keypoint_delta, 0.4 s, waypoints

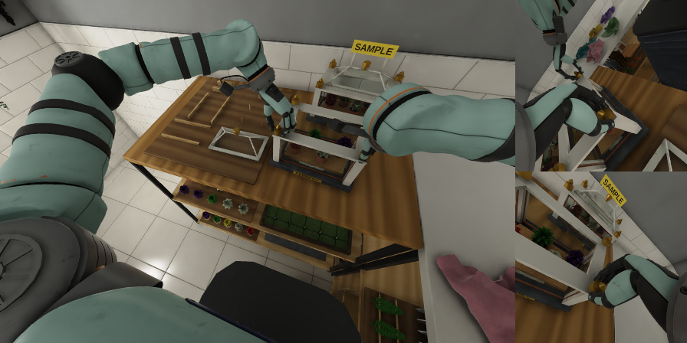R 232 343 264, -1 100 1, 66 0 75, 18, tips 12 24 104, 18 55 105, 4 55 105. L 34 342 362, 0 100 0, -84 0 54, 18, tips 14 -25 104, 20 -56 105, 5 -55 105. Base. Head 20 47. Camera 493, -5 83 55, 100 6 0

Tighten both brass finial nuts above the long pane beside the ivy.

R499499501524500483481500511t499497500i500503500m500502500 L501500497487499478508500525t500503500i500498500m500497500 B500500500 E499500
